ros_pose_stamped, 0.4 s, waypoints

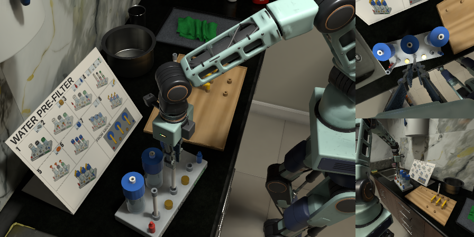R 488 271 205, 1 -1 -100, -34 -94 1, 15. Base. Camera 370 883 1082, 11 -65 -75, -98 -17 0
pose: {position: {x: 0.4878, y: 0.2706, z: 0.2052}, orientation: {x: 0.985, y: -0.170, z: 0.004, w: 0.004}}
gripper: {position: 0.0145}
base: {forward: 0.0000, left: 0.0000, turn_left: 0.000}

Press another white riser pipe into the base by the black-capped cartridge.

pose: {position: {x: 0.4882, y: 0.2686, z: 0.2012}, orientation: {x: 0.985, y: -0.170, z: 0.004, w: 0.003}}
gripper: {position: 0.0010}
base: {forward: 0.0004, left: 0.0005, turn_left: 0.000}
